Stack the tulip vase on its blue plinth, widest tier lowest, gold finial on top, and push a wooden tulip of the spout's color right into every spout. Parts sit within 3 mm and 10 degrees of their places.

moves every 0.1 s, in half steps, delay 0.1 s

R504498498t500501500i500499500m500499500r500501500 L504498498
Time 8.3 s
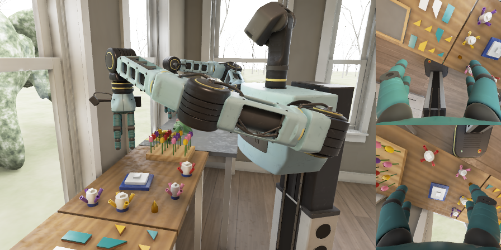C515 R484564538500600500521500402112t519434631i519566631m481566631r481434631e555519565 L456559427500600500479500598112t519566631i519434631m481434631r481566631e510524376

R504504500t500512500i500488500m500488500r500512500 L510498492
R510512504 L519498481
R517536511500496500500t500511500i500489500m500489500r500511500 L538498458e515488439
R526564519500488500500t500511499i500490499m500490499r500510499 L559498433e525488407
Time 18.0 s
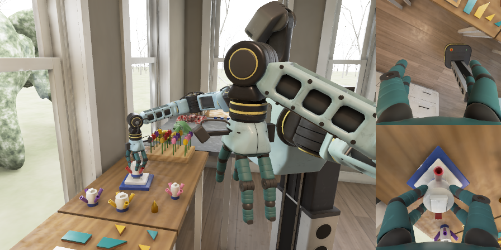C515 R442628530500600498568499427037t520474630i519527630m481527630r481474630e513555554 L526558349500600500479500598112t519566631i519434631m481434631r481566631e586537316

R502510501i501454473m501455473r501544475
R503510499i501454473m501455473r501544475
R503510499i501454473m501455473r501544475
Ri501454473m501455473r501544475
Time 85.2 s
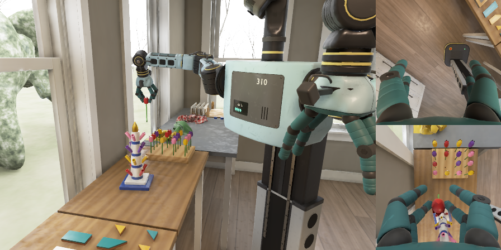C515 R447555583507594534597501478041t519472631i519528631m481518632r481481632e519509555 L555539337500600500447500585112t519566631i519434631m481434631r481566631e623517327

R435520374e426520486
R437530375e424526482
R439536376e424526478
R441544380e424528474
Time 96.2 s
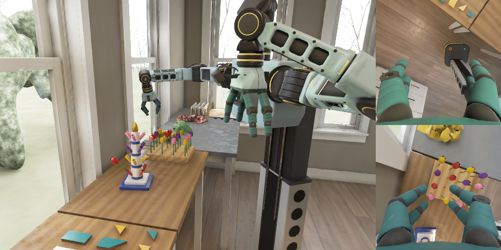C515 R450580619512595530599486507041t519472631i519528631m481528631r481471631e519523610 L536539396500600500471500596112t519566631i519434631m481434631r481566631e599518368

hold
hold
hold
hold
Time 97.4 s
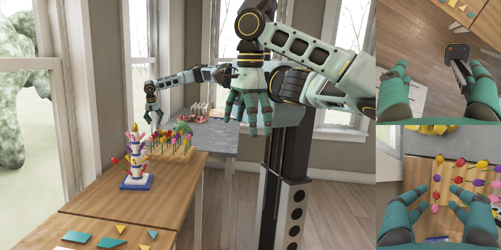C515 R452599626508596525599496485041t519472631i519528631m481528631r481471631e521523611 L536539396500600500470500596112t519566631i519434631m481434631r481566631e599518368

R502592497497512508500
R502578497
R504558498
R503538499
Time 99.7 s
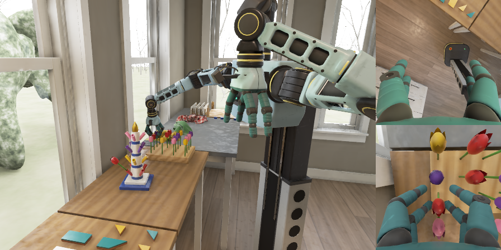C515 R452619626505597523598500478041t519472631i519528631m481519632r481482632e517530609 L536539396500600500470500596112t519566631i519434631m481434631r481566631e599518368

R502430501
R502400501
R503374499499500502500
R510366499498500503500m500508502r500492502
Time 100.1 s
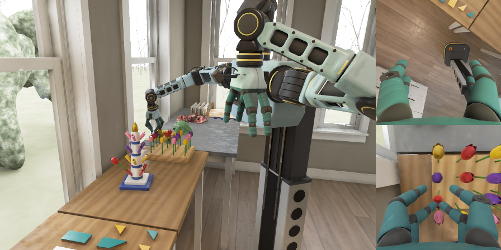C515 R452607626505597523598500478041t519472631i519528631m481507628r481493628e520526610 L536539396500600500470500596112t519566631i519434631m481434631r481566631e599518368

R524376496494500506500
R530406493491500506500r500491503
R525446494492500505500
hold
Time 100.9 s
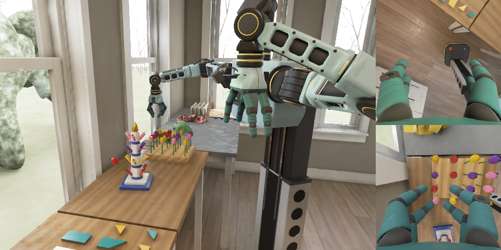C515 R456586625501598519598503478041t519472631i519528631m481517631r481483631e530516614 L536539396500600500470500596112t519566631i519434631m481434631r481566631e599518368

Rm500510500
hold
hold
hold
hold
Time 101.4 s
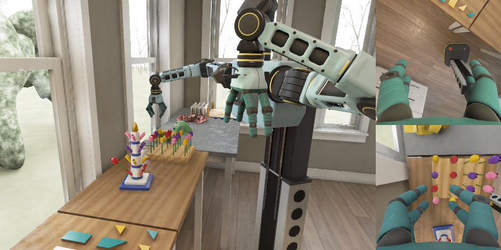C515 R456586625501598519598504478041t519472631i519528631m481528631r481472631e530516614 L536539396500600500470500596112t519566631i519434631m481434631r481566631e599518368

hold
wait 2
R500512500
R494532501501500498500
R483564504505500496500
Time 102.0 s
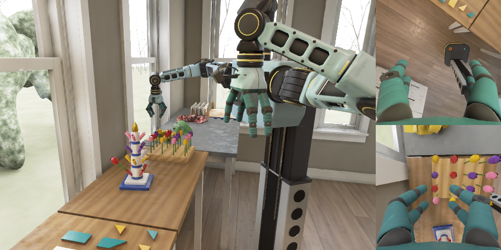C515 R456586625501598519598504478041t519472631i519528631m481528631r481472631e530516614 L536539396500600500470500596112t519566631i519434631m481434631r481566631e599518368

R474590507506500494500
R474610507506500494500
R482614505506500494500
R491602504
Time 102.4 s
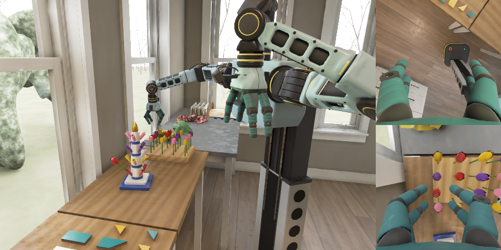C515 R452600626504598522598501478041t519472631i519528631m481528631r481472631e522523612 L536539396500600500470500596112t519566631i519434631m481434631r481566631e599518368

R499582502
R503560499
R503538499
R503520499
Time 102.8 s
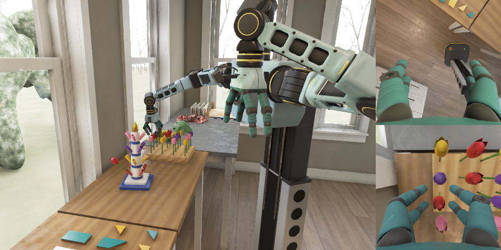C515 R451616627506597523598499478041t519472631i519528631m481528631r481472631e517530608 L536539396500600500470500596112t519566631i519434631m481434631r481566631e599518368

R503508499
R503502499
hold
hold
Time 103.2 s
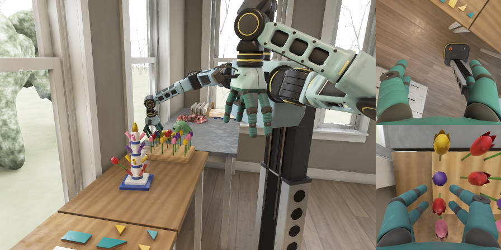C515 R451619627506597524598500478041t519472631i519528631m481528631r481472631e516532608 L536539396500600500470500596112t519566631i519434631m481434631r481566631e599518368

Rm500493500r500507500
Rm500488500r500512500
hold
hold
Rm500494500r500504500
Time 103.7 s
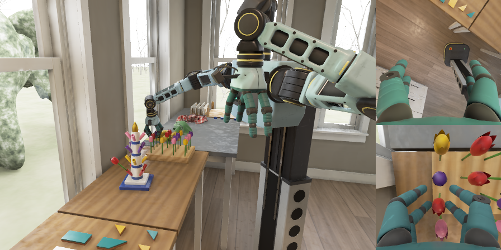C515 R451619627505597524598500478041t519472631i519528631m481520631r481480631e516532608 L536539396500600500470500596112t519566631i519434631m481434631r481566631e599518368

Rm500492499r500506499
Rm500489499r500508499
Rm500487497r500510498
Rm500485496r500512497
Rm500484494r500514495
Rm500485494
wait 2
R500486500
R500466500
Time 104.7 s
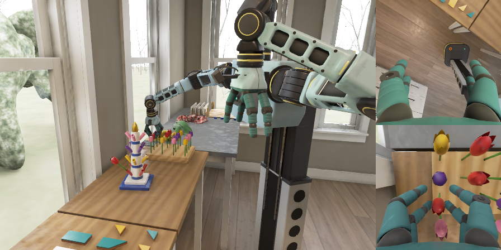C515 R451619627505597524598500478041t519472631i519528631m481519632r481482632e516531608 L536539396500600500470500596112t519566631i519434631m481434631r481566631e599518368

R502430501
R503400499
R504374500
R504364498
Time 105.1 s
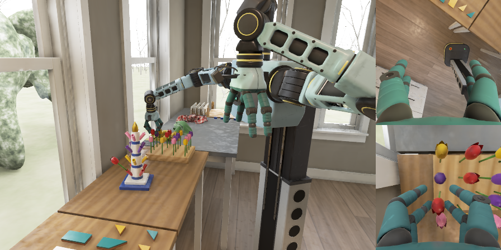C515 R450609627505597524598500478041t519472631i519528631m481518632r481481632e519527610 L536539396500600500470500596112t519566631i519434631m481434631r481566631e599518368

R505364492498502503500
R509372478494500506500
R515396453490500512500
R523426427484500518500
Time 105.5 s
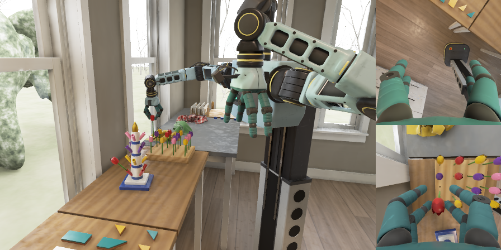C515 R451587625503597523598502478041t519472631i519528631m481518632r481481632e525520613 L536539396500600500470500596112t519566631i519434631m481434631r481566631e599518368

R531466399481500523500e558464513
R535498380477498526500e562468511
R539524371476498527500e563474509
R542540370475498529500
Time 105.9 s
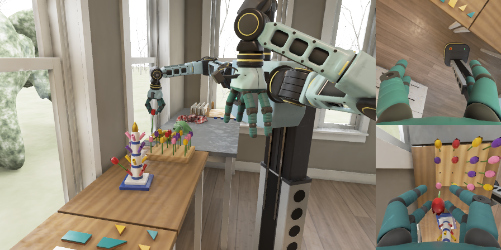C515 R455578610490599514597513478041t519472631i519528631m481518632r481481632e535513615 L536539396500600500470500596112t519566631i519434631m481434631r481566631e599518368

R544550374475498529500
R545556377473498528500
R545560377473498528500
R545562377473498528500
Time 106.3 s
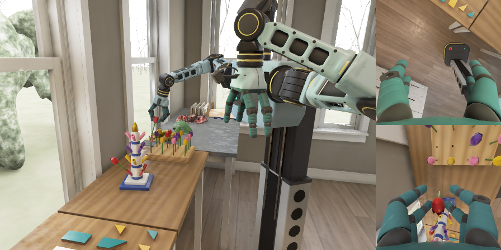C515 R461586588473596501594526477041t519472631i519528631m481518632r481481632e543509616 L536539396500600500470500596112t519566631i519434631m481434631r481566631e599517368

R543562380475498529500
R538560387477498526500
R528556404481498519500
R514552421485498512500
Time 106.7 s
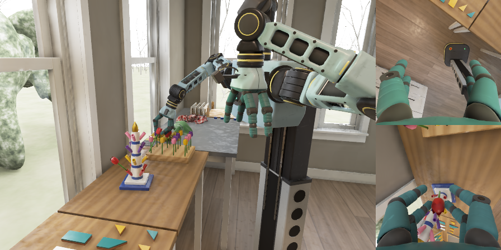C515 R467596568458590488589538473041t519472631i519528631m481518632r481481632e543510616 L536539396500600500470500596112t519566631i519434631m481434631r481566631e599517368

R503542447
R494532468
R495520485499500502500
R497510493
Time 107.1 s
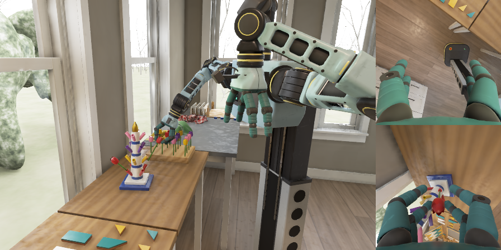C515 R468604557453587482587541471041t519472631i519528631m481518632r481481632e536515616 L536539396500600500470500596112t519566631i519434631m481434631r481566631e599518368

hold
hold
hold
hold
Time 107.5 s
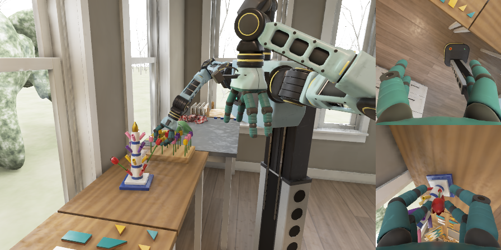C515 R468606556453586482586541471041t519472631i519528631m481518632r481481632e535517615 L536539396500600500470500596112t519566631i519434631m481434631r481566631e599518368

hold
R502502501
R500504500497498501500
R497510498
R493514493
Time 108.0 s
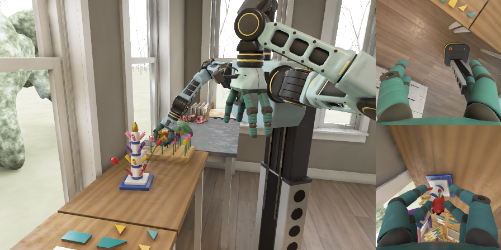C515 R467606556453586481587541471041t519472631i519528631m481518632r481481632e535517615 L536539396500600500470500596112t519566631i519434631m481434631r481566631e599518368

R489522488
R485528486
R485528486
R487524487
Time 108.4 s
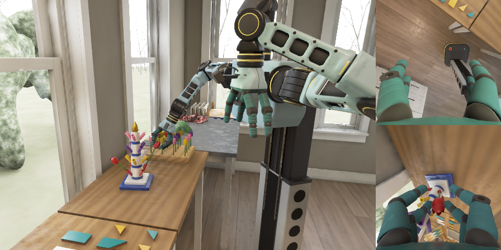C515 R465610554453586481587541471041t519472631i519528631m481518632r481481632e531520615 L536539396500600500470500596112t519566631i519434631m481434631r481566631e599518368

R492516490
R495510492
R498506496
hold
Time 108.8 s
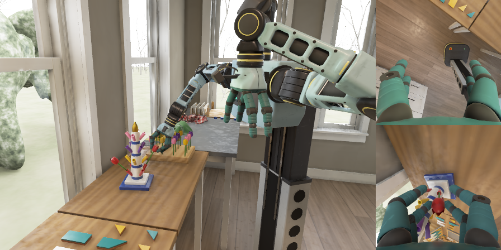C515 R463614553453586481587541471041t519472631i519528631m481518632r481481632e527523613 L536539396500600500470500596112t519566631i519434631m481434631r481566631e599518368

hold
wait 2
Rm500513500r500487500
Rm500512500r500488500
Rm500512499r500488499
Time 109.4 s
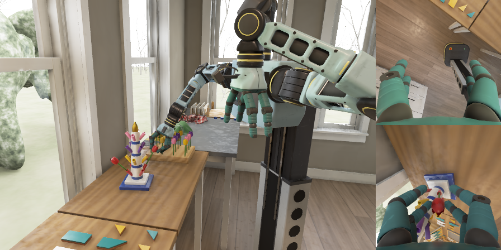C515 R463614552453586481587541471041t519472631i519528631m481522632r481478632e527523613 L536539396500600500470500596112t519566631i519434631m481434631r481566631e599518368

Rm500507499
Rm500501499r500499499
Rm500499500r500502500
Rm500498500
Rr500502500
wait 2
R508488505
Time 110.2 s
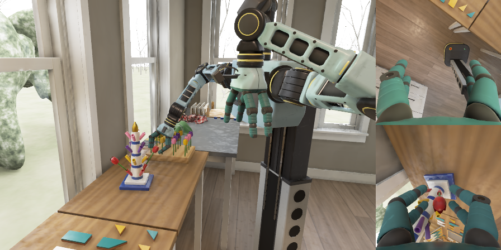C515 R463614552453586481587541471041t519472631i519528631m481529631r481471631e527523613 L536539396500600500470500596112t519566631i519434631m481434631r481566631e599518368

R518474513
R533448530500502500500
R542428546498504499500e585444516
R541420571495512497500
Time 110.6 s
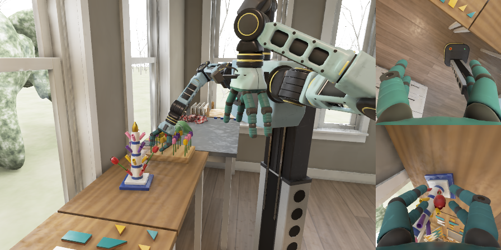C515 R465610554453586481587541471041t519472631i519528631m481529631r481471631e531520615 L536539396500600500470500596112t519566631i519434631m481434631r481566631e599518368

R529424592491520492500
R515438611489530488500
R502454620485538486500
R493468623485542486500
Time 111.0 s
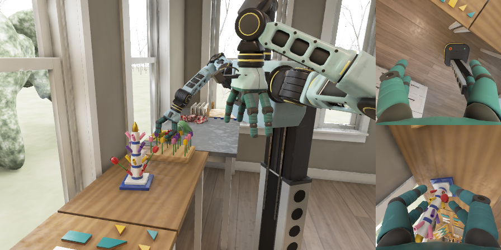C515 R471597569454587482584536461041t519472631i519528631m481529631r481471631e548508616 L537539396500600500470500596112t519566631i519434631m481434631r481566631e599517368

R490480624485544486500
R492488625484544488500
R495494627484546488500e520504498
R500500628484546488500e515514502
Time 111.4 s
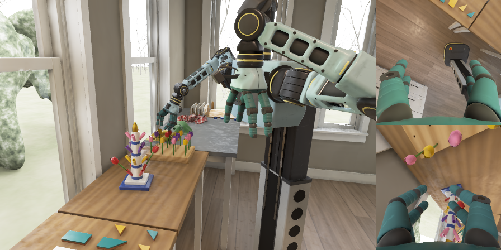C515 R469593590458589485574525438041t519472631i519528631m481529631r481471631e554501614 L536539396500600500470500596112t519566631i519434631m481434631r481566631e599517368

R504504628487546487500e507520504
R508512626487546487500e501518506
R514518625489546488500e497518505
R520522622490546489500e494522506
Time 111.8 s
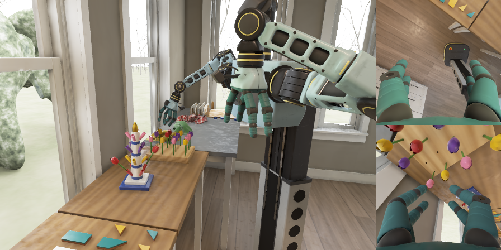C515 R469594612461591488556513418041t519472631i519528631m481529631r481471631e556504614 L536539396500600500470500596112t519566631i519434631m481434631r481566631e599518368

R526528620490546489500e490522505
R533540616490546489500
R539552610491542492500
R537566587494532494500
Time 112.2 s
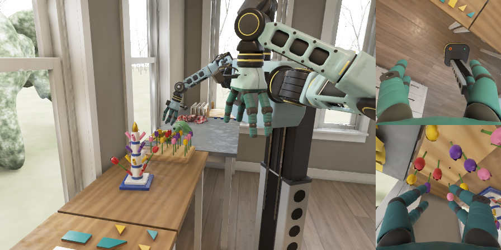C515 R473599633464593491532504405041t519472631i519528631m481529631r481471631e555508615 L536539396500600500470500596112t519566631i519434631m481434631r481566631e599518368

R530576561498520496500
R519582533
R510580514501504498500
R503566502
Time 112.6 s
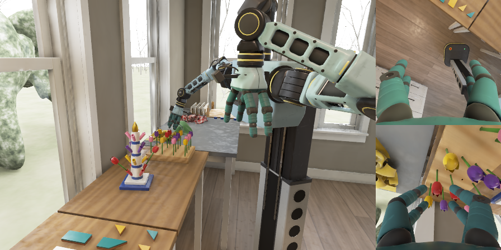C515 R478611646466594493518499402041t519472631i519528631m481529631r481471631e550515617 L536539396500600500470500596112t519566631i519434631m481434631r481566631e599518368

R501548498
R501528498
R504516498
hold
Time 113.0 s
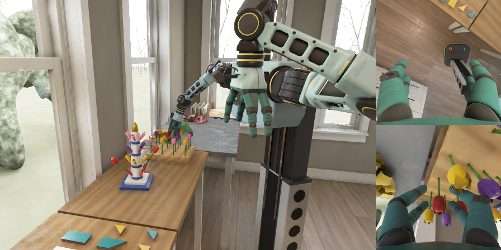C515 R478621646466594493517499401041t519472631i519528631m481529631r481471631e545519617 L536539396500600500470500596112t519566631i519434631m481434631r481566631e599518368

hold
hold
Rm500492500r500508500
Rm500488500r500512500
hold
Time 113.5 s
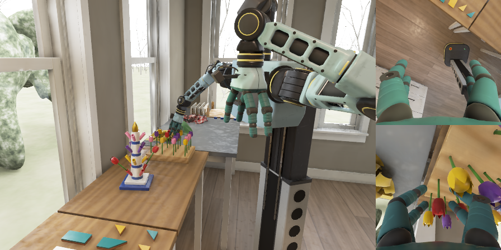C515 R479622646466594494517500401041t519472631i519528631m481527631r481473631e545520617 L536539396500600500470500596112t519566631i519434631m481434631r481566631e599518368

hold
Rm500495499r500505499
Rm500492499r500507499
Rm500490498r500509498
Rm500488497r500512497
Rm500486495r500514495
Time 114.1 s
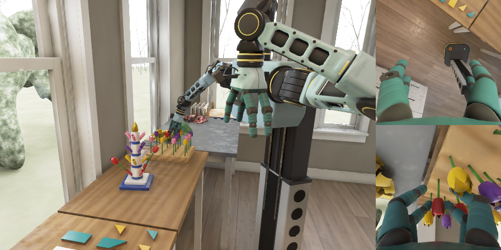C515 R479622646466594494517500401041t519472631i519528631m481519632r481481632e545519617 L536539396500600500470500596112t519566631i519434631m481434631r481566631e599518368

Rm500485494r500515494
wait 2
R501484498
R501464498
R503430499e536470499
R503402499e547460497
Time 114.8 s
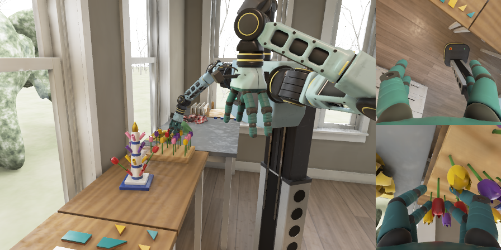C515 R479620646466594494517500401041t519472631i519528631m481518632r481481632e546518617 L536539396500600500470500596112t519566631i519434631m481434631r481566631e599518368

R503376499e552448493
R502366497500500500500e550444489
R495366490498502499500e541450488
R487374475496504495500e529456488
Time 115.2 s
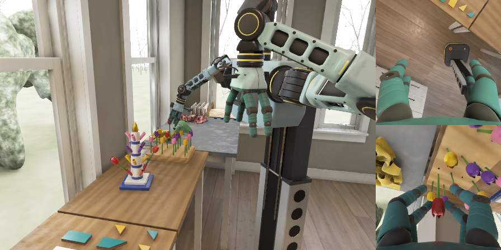C515 R479601646466594495517500401041t519472631i519528631m481518632r481481632e554510616 L536539396500600500470500596112t519566631i519434631m481434631r481566631e599518368

R470398450491510492500
R454424423487516487500
R437458401485522483500
R430484387482524479500
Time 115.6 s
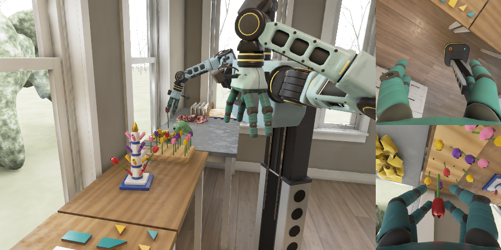C515 R475582639470595493511496401041t519472631i519528631m481518632r481481632e556503614 L537539396500600500470500596112t519566631i519434631m481434631r481566631e599517368

R426504382483526478500
R427516380482528477500
R428522381483528478500
R430528382483528478500
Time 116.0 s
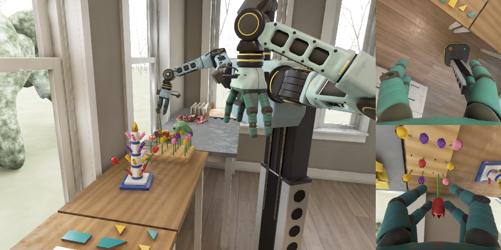C515 R462581620481597488495487401041t519472631i519528631m481518632r481481632e544503614 L536539396500600500470500596112t519566631i519434631m481434631r481566631e599517368

R430530382486528477500
R427532383486528477500
R429534384489528476500
R429534384489528476500
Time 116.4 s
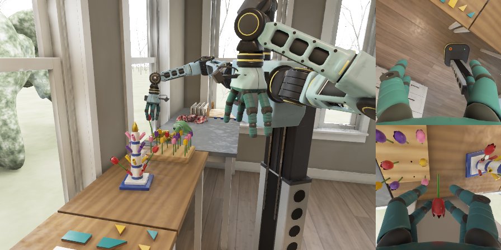C515 R450586599493598482476480405041t519472631i519528631m481518632r481481632e528515613 L536539396500600500470500596112t519566631i519434631m481434631r481566631e599517368

R430534382492528476500e396598439
R430534382492528476500
R430532382493528477500
R432532384493526477500
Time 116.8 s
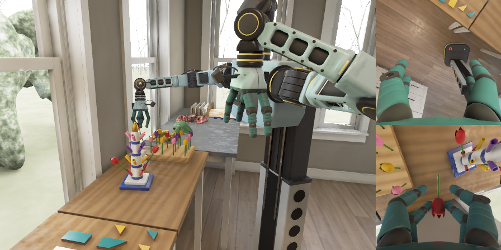C515 R438593579505597476457480412041t519472631i519528631m481518632r481481632e510533604 L536539396500600500471500596112t519566631i519434631m481434631r481566631e599518368

R438530392496522481500
R449528404497514486500
R464528425500508493500
R478526446
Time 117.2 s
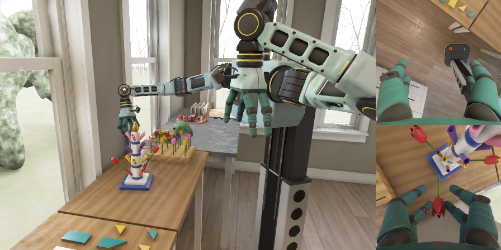C515 R427598560514595471443484419041t519472631i519528631m481518632r481481632e495541586 L536539396500600500470500596112t519566631i519434631m481434631r481566631e599518368

R489524469
R497516486501502503500
hold
hold
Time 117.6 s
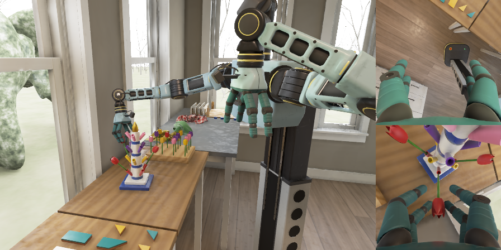C515 R423603553515595471442485420041t519472631i519528631m481518632r481481632e491542579 L536539396500600500470500596112t519566631i519434631m481434631r481566631e599518369

hold
hold
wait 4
R503500499498500499500
R504504498
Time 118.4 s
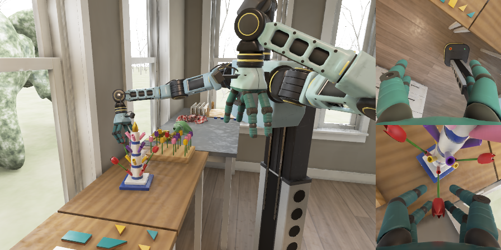C515 R423603553514595471441484420041t519472631i519528631m481518632r481481632e491542579 L536539396500600500470500596112t519566631i519434631m481434631r481566631e599518368

R508512491
R514522485
R519528481
R521530482
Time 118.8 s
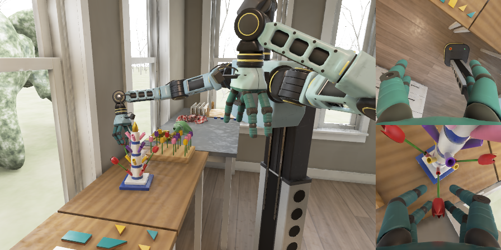C515 R424605551515594470441484421041t519472631i519528631m481518632r481481632e491543579 L536539396500600500470500596112t519566631i519434631m481434631r481566631e599518368

R520528484
R517524487
R512518489
R509512494
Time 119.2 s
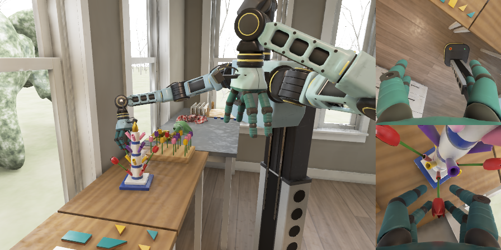C515 R427610548514594470441484421041t519472631i519528631m481518632r481481632e493546580 L536539396500600500470500596112t519566631i519434631m481434631r481566631e599518368

R506506494
R504502498
hold
hold
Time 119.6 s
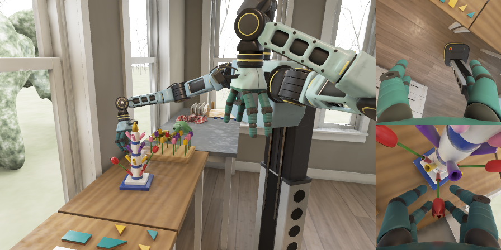C515 R428612547514594470441484421041t519472631i519528631m481518632r481481631e494546581 L536539396500600500471500596112t519566631i519434631m481434631r481566631e599518368

hold
Rm500513500r500487500
Rm500512500r500488500
Rm500512500r500488500
Rr500493500
Rm500501500r500499500
